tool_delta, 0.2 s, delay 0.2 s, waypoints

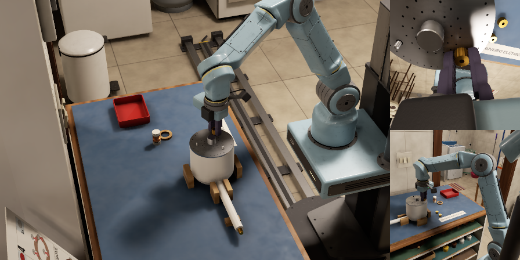R 27 1137 1417, 0 100 0, -65 0 76, 16. Camera 2172, -2 62 78, 100 3 0

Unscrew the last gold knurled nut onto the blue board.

R495503500500500404484
